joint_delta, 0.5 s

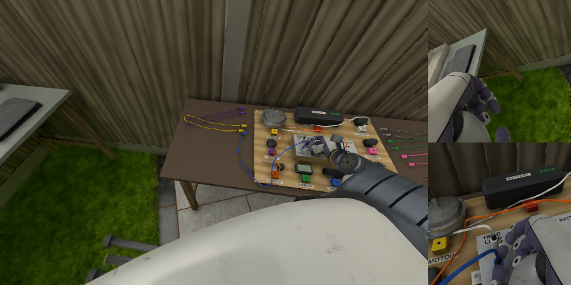R joints -29 13 50 110 52 -50 31, 340 -545 875, 58 34 -74, 49 -87 -2, 1, tips 17 35 107, 20 58 109, 7 45 63, -10 43 56, -22 42 50. L joints -19 63 51 125 73 -92 12, 390 469 1136, 0 0 -100, -100 1 0, 10, tips 17 -29 107, 18 -65 108, 6 -43 74, -10 -40 66, -21 -40 59. Torso joints 773. Base. Head -22 55. Camera 117 -27 1474, 53 -22 -82, -38 -93 0

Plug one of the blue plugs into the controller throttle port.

R502497495491501509492499t505523485i504478484m500500500r500500500l500500500 L500500500500500500500501t500500500i499500500m500500500r500500500l500500500 B500500500
